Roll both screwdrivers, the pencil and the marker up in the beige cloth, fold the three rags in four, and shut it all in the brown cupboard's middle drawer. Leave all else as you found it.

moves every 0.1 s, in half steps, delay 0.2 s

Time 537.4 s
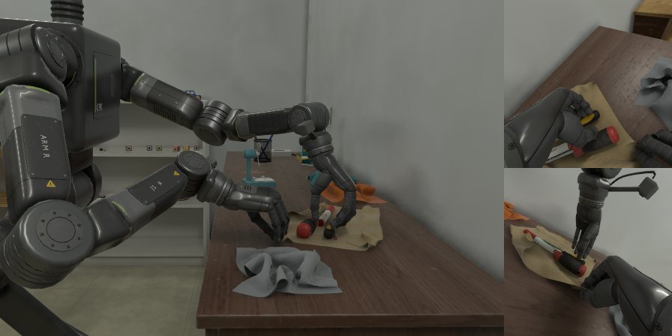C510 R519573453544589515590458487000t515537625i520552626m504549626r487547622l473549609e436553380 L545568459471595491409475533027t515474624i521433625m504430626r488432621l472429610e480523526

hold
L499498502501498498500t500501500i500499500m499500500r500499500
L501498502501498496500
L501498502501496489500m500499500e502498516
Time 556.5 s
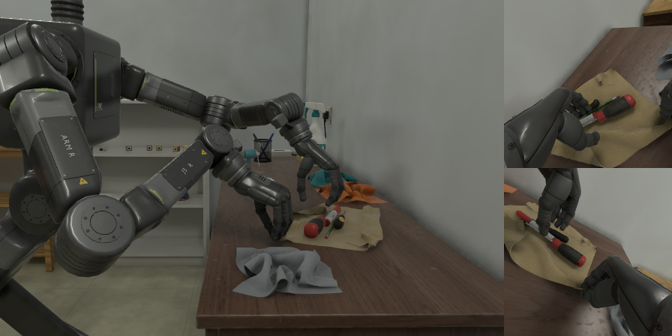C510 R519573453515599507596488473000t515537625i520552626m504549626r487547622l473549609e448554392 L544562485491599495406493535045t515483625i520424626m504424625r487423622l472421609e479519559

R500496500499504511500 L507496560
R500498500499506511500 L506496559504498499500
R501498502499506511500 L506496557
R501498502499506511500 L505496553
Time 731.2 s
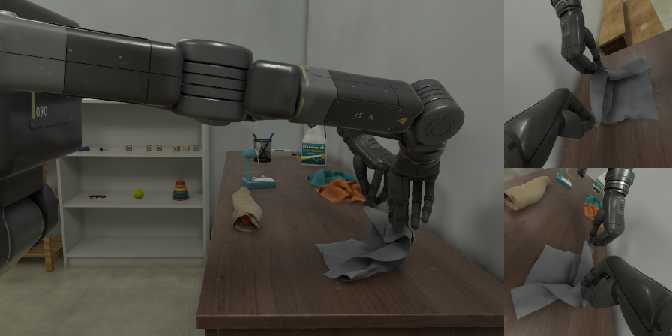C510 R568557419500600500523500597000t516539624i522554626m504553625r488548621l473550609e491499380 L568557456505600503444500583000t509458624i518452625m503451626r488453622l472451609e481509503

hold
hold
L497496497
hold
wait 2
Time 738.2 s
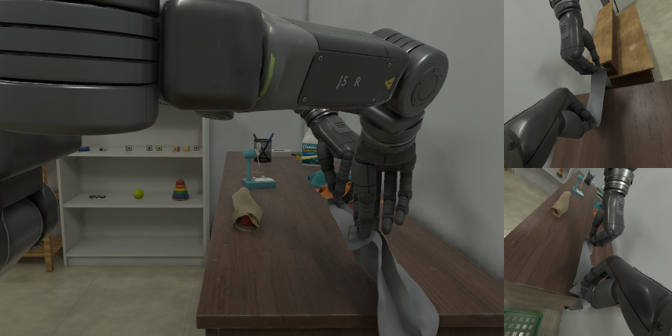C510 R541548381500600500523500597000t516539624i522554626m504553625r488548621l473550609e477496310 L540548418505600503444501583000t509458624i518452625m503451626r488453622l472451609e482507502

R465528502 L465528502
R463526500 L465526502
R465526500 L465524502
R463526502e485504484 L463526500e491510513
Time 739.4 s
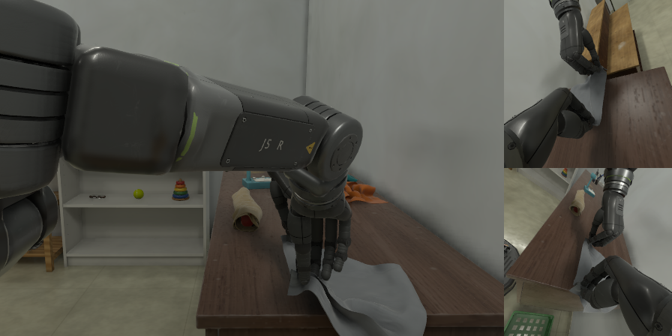C510 R522563381500600500523500597000t516539624i522554626m504553625r488548621l473550609e468502300 L521564417505600503444500583000t509458624i518452625m503451626r488453622l472451609e475516509

R471520502 L469520501
R478512502 L478514502
R485508500 L486510502
hold
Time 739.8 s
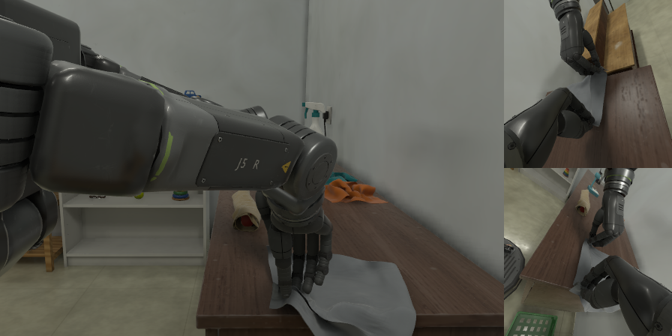C510 R516568381500600500523500597000t516539624i522554626m504553625r488548621l473550609e465503298 L515568418505600503444500583000t509458624i518452625m503451626r488453622l472451609e473519511

hold
L498498501
hold
hold
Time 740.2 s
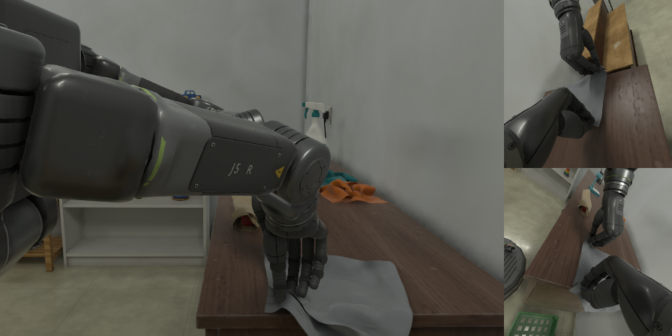C510 R516568381500600500523500597000t516539624i522554626m504553625r488548621l473550609e465503298 L514568417505600503444500583000t509458624i518452625m503451626r488453622l472451609e473520511

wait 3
R495498504 L495498504
R491500507 L491498507
R484502511 L484500511
R479502512e499494498 L479502514
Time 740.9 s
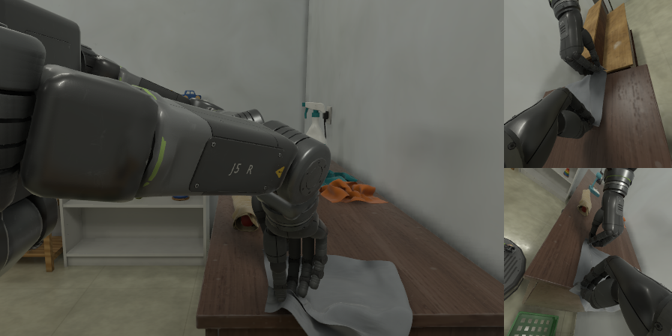C510 R515568381500600500523500597000t516539624i522554626m504553625r488548621l473550609e465503298 L514568418505600503444500583000t509458624i518452625m503451626r488453622l472451609e473520511

R471504517 L472504518
R470504519 L471506521
R467504522 L466506520
R467504522 L469506521
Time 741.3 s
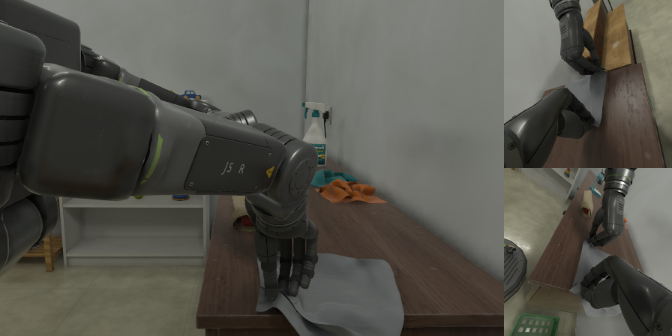C510 R511569384500600500523500597000t516539624i522554626m504553625r488548621l473550609e465503298 L509569421505600503444500583000t509458624i518452625m503451626r488453622l472451609e470521515

R469504521 L468504520
R469506521 L469504521
R468506520 L466504520
R466506520 L466504520
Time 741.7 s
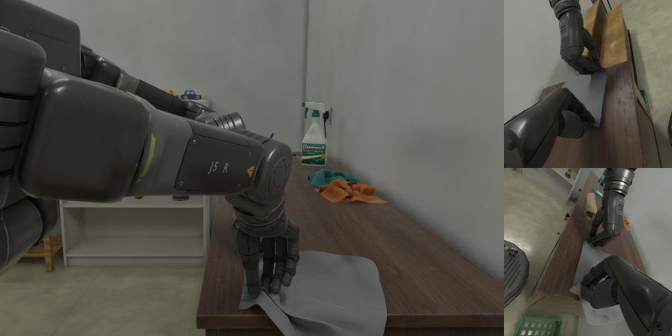C510 R506571387500600500523500597000t516539624i522554626m504553625r488548621l473550609e465504298 L504571424505600502444501583000t509458624i518452625m503451626r488453622l472451609e466522519

R466504518 L466504518e483496521
R465504516 L465504516
R465502514 L465504514
R464502512 L464504512
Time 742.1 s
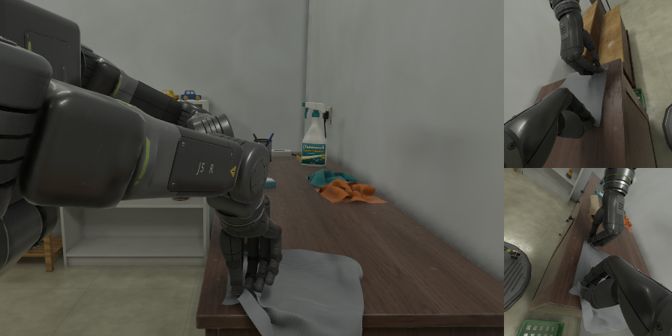C510 R499572391500600500523500597000t516539624i522554626m504553625r488548621l473550609e465505298 L497572428505600502444501583000t509458624i518452625m503451626r488453622l472451609e463521524

R463502510 L464502512
R463502510 L463502510
R462502511 L462502511
R463502510e501500502 L463502510
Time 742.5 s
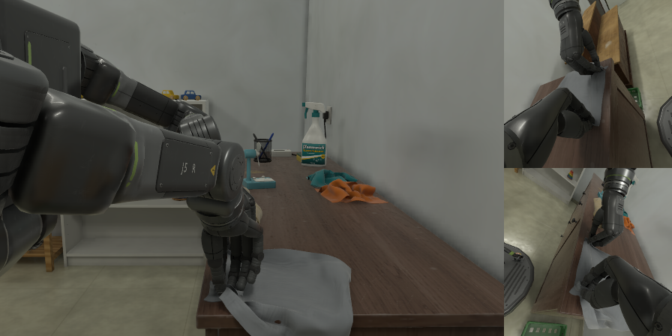C510 R493573393500600500523500597000t516539624i522554626m504553625r488548621l473550609e464506298 L491573430505600502444501583000t509458624i518452625m503451626r488453622l472451609e459522527

R467502509 L467502507
R471500508 L471502506
R477500507 L479500506
R484500502 L485500504
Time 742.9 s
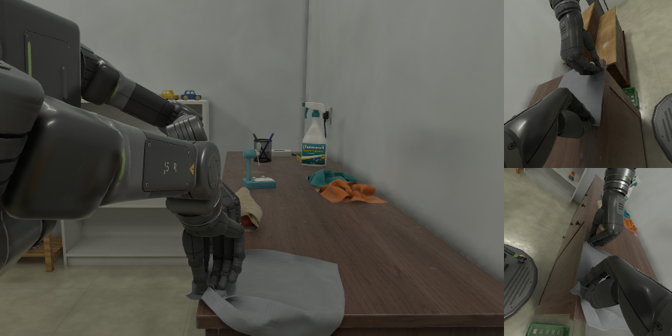C510 R486573395500600500523500597000t516539624i522554626m504553625r488548621l473550609e464507298 L484573432505600502444501583000t509458624i518452625m503451626r488453622l472451609e456523529

hold
hold
hold
hold
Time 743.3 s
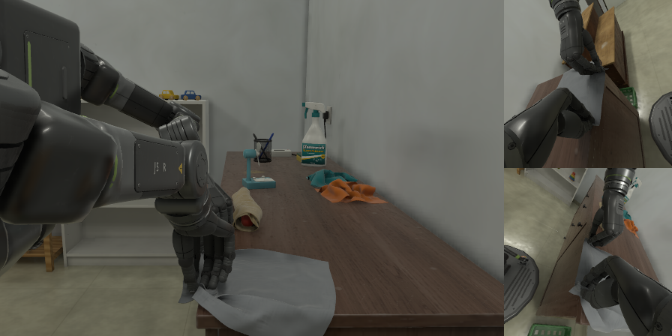C510 R484574396500600500523500597000t516539624i522554626m504553625r488548621l473550609e463507298 L482574432505600502444501583000t509458624i518452625m503451626r488453622l472451609e455524529

hold
hold
hold
R500500500
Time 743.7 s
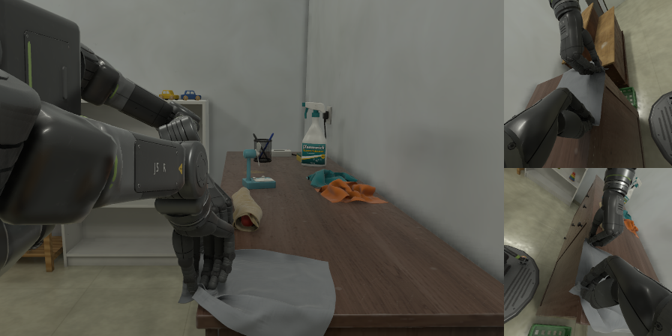C510 R484574396500600500523500597000t516539624i522554626m504553625r488548621l473550609e463507298 L482574432505600502444500583000t509458624i518452625m503451626r488453622l472451609e455524529

L501498498
R500500500
L500498500
hold
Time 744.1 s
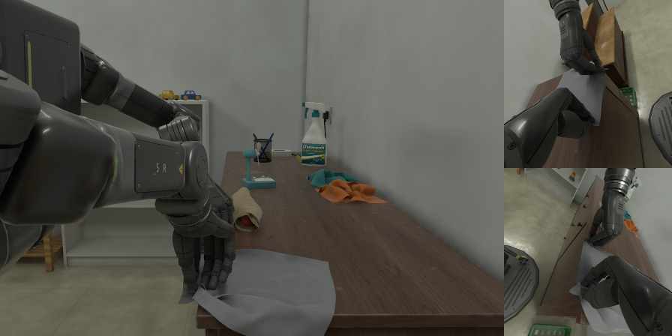C510 R484574395500600500523500597000t516539624i522554626m504553625r488548621l473550609e463508298 L483574432505600502444500583000t509458624i518452625m503451626r488453622l472451609e455524529

hold
hold
hold
hold
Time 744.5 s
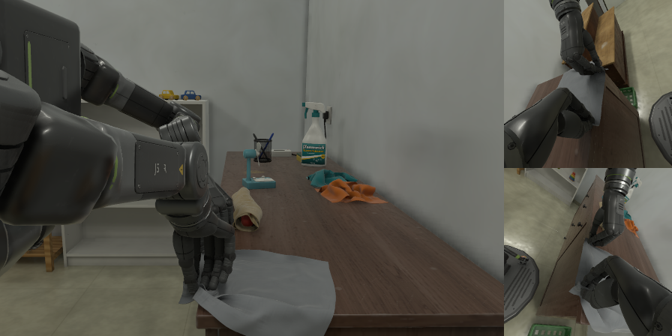C510 R484574395500600500523500597000t516539624i522554626m504553625r488548621l473550609e463508298 L482574432505600502444501583000t509458624i518452625m503451626r488453622l472451609e455524529

hold
hold
hold
hold
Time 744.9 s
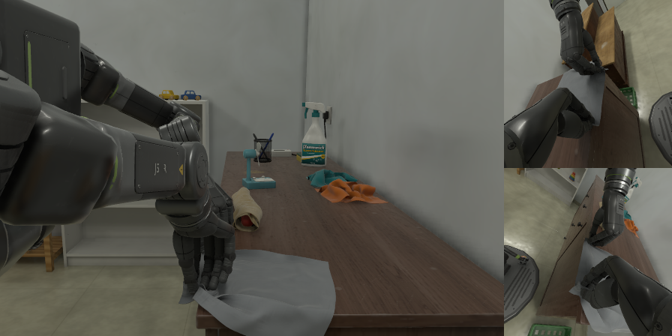C510 R484574395500600500523500597000t516539624i522554626m504553625r488548621l473550609e463508298 L482574432505600502444500583000t509458624i518452625m503451626r488453622l472451609e455524529

Rr500500501
Rt501509496i499496498m500501499r499507501l498506501
Rt500494499i499509499m500511500r499515501l498517501
Rt500484501i499514500m500513500r500519501l499519500
Rt500482501i499517500m500515501r500519500
Ri500511500r501511499l501507499
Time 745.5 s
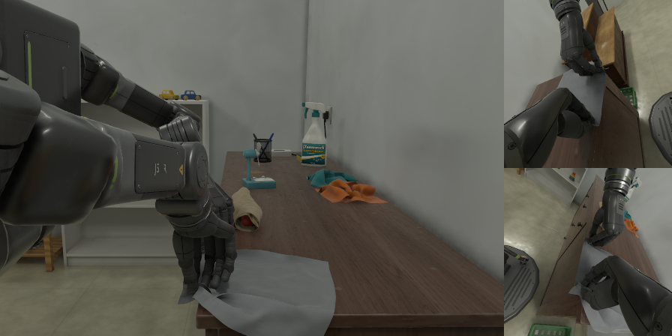C510 R484574395500600500523500597019t516530624i521564625m504564625r487564623l471566610e463508298 L482574432505600502444500583000t509458624i518452625m503451626r488453622l472451609e455524529

Rt499495500m500505500l501506499
Ri500501500
Rl501503500
Rt500501500
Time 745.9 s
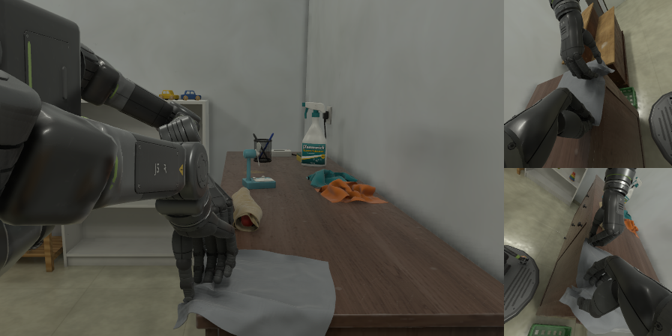C510 R484574395500600500523500597035t515522624i521572625m504571625r488572621l472574609e463508298 L482574432505600502444500583000t509458624i518452625m503451626r488453622l472451609e455524529

R499496498i500499500
hold
R499496498
hold
R499496498
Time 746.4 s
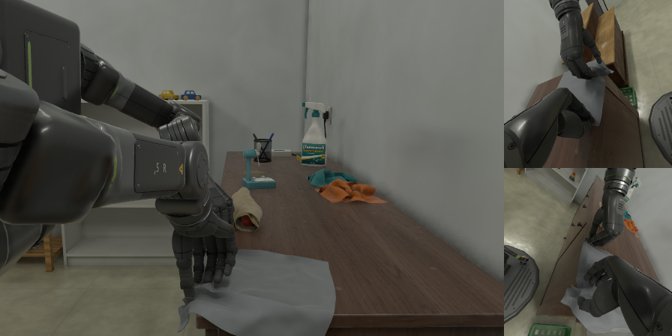C510 R484574395500600500523500597034t515522624i521571625m504571625r488572621l473574609e463507298 L482574432505600502444500583000t509458624i518452625m503451626r488453622l472451609e455524529

hold
hold
hold
hold
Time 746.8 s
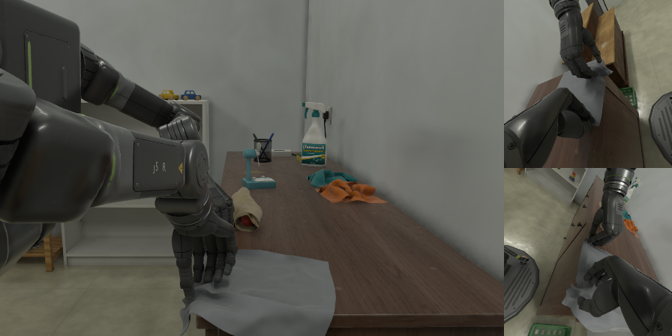C510 R484573395500600500523500597034t515523624i521571625m504571625r488572621l473574609e463507297 L482574432505600502444500583000t509458624i518452625m503451626r488453622l472451609e455524529

R498494499
R497488497502504499500
R496478493506510498500
R495472489510516497500
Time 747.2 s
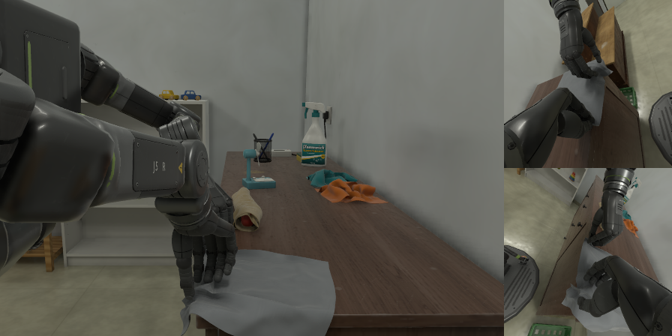C510 R484572395500600500524500597034t515523624i521571625m504571625r488572621l473574609e462507297 L483574432505600502444500583000t509458624i518452625m503451626r488453622l472451609e455524529

R490470488511520495500
R489476484510524493500
R487484483512528492500
R486492481514530490500
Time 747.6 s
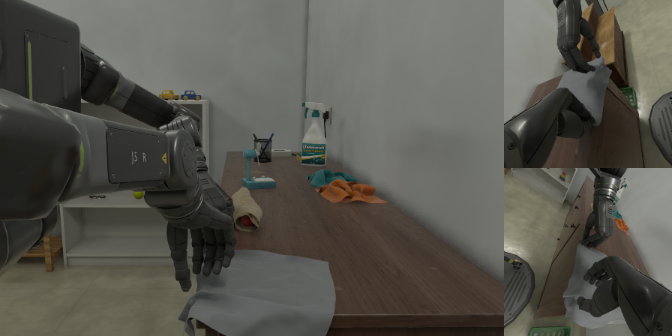C510 R483568393503600506534493594034t515523624i521571625m504571625r488572621l473574609e455506292 L482574432505600502444500583000t509458624i518452625m503451626r488453622l472451609e455524529

R486498481514530490500
R486500481513530488500
R487500483512528490500
R491500490509520493500 L500500500
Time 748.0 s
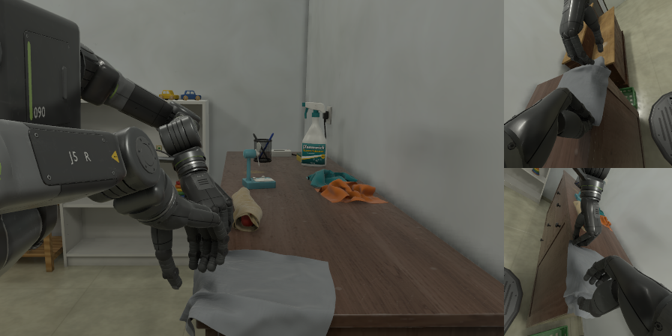C510 R480567389512598514553481583034t515523624i521571625m504571625r488572621l473574609e445509287 L482574432505600502444500583000t509458624i518452625m503451626r488453622l472451609e455524529

hold
R502500499501502498500
hold
hold
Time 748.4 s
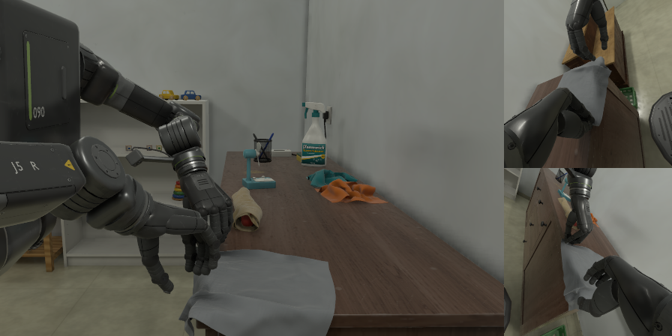C510 R479567388517597517559477577034t515523624i521571625m504571625r488572621l473574609e440511285 L482574432505600503444500583000t509458624i518452625m503451626r488453622l472451609e455524529

hold
hold
hold
R502498501 L502498501 B498500500
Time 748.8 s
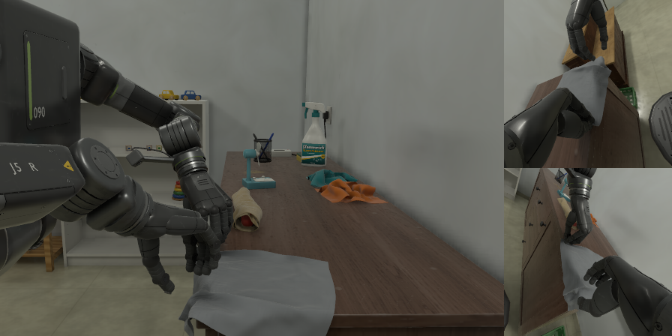C510 R479567388517597517559476577034t515523624i521571625m504571625r488572621l473574609e440511285 L482574432505600503444500583000t509458624i518452625m503451626r488453622l472451609e455524529

R507498502 L507498502 B497500500
R509498502 L511498501 B495500500
R513498501 L513498502 B493500500
R517500501 L517498501 B491500500
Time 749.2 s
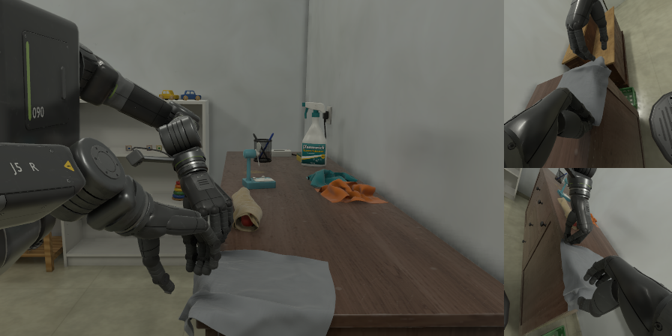C510 R479567388517597517559476577034t515523624i521571625m504571625r488572621l473574609e439511285 L482574432504600503444500583000t509458624i518452625m503451626r488453622l472451609e454523529

R520498503 L520498503500498500500 B490499500
R521498502 L521498502 B489499500
R525498501 L526498503 B488500499
R528498502 L528498502 B487500499
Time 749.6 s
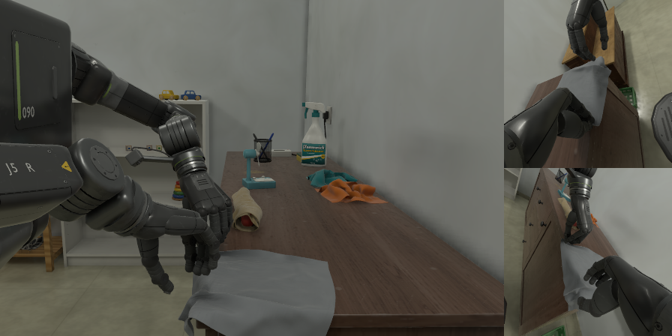C510 R479567388517597517559476577034t515523624i521571625m504571625r488572621l473574609e437511286 L482574432504600503444500583000t509458624i518452625m503451626r488453622l472451609e451523528

R528498504 L530498504 B486499500
R530498504 L530500504 B485499500
R532500503 L532498503 B484500500
R532498503 L532498503 B484500500
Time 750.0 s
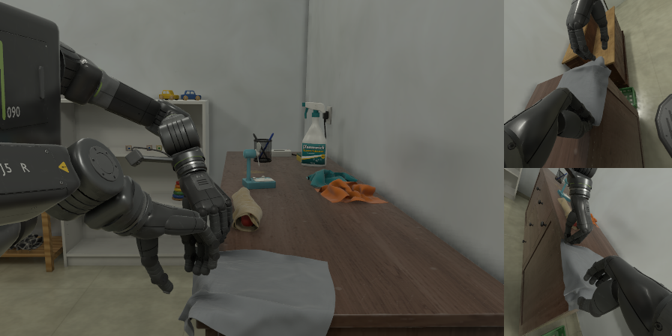C510 R479567388517597517559476577034t515523624i521571625m504571625r488572621l473574609e434511287 L482574432504600503444500583000t509458624i518452625m503451626r488453622l472451609e447522527

R535498505 L535498505e514488492 B483499500
R537498504 L535500505 B483499499
R536498502 L534498503 B483500499
R534498501 L534498501 B483500500
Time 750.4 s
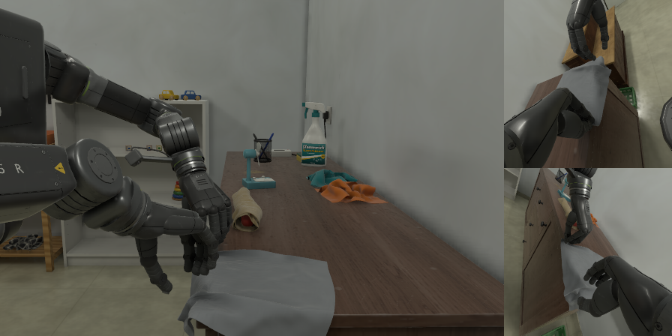C510 R479567388517597517559476577034t515523624i521571625m504571625r488572621l473574609e431511288 L482574432504600503444500583000t509458624i518452625m503451626r488453622l472451609e442520526

R532498503e521490509 L534498503 B484499500
R533498505 L532498503 B484499500
R532498501 L530496504 B485499500
R530498502 L530498504 B486500500
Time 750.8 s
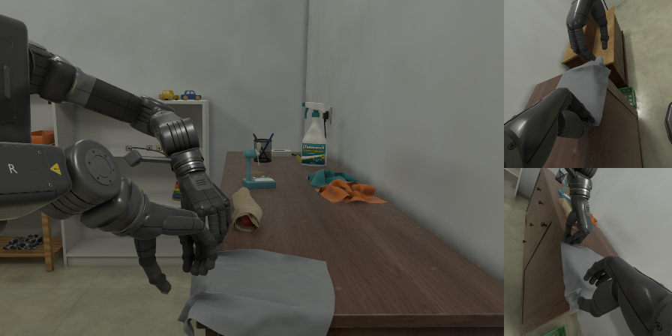C510 R478567388517597517559476577034t515523624i521571625m504571625r488572621l473574609e428510289 L481574432504600503444500583000t509458624i518452625m503451626r488453622l472451609e437519524

R526498503 L528498502 B487500499
R524498504 L523500502 B488500499
R522498504 L521500502 B489499500
R519498501 L518498503 B491499500
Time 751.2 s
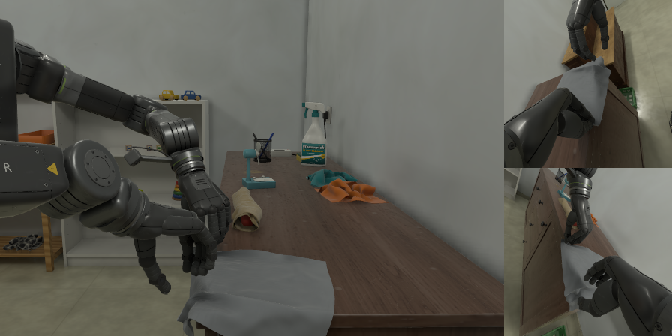C510 R478567388517597517559476577034t515523624i521571625m504571625r488572621l473574609e425509291 L481574432504600503444500583000t509458624i518452625m503451626r488453622l472451609e433518522

R515498502 L515496502 B493500500
R513498501 L511498501 B494500500
R509498504 L509500502 B495500500
L504500501
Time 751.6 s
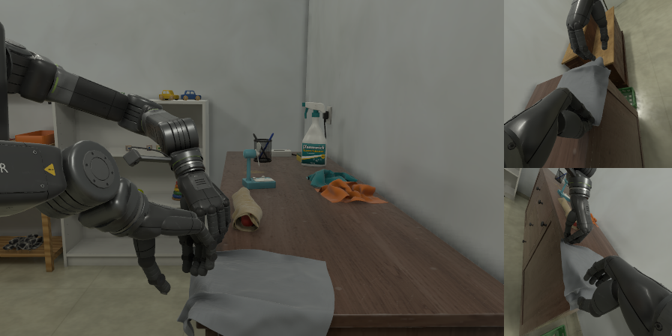C510 R478567388517597517559476577034t515523624i521571625m504571625r488572621l473574609e423509292 L481574432504600503444500583000t509458624i518452625m503451626r488453622l472451609e431518521

R500498500
L501498502
hold
hold
